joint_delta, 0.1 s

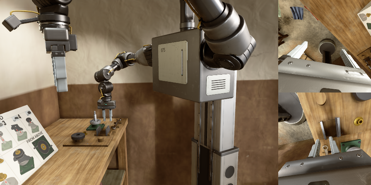R joints 68 87 -94 123 -68 -15 -118, 290 -510 111, 0 0 -100, 87 -49 0, 30. L joints 130 15 -128 77 -74 43 145, 594 219 439, 0 0 -100, 0 -100 0, 110. Torso joints 871. Base. Camera 621 732 489, -41 -90 -16, -91 42 -4

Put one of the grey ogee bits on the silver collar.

R493497496492511497494500 L500499500499500500499500 B500500500
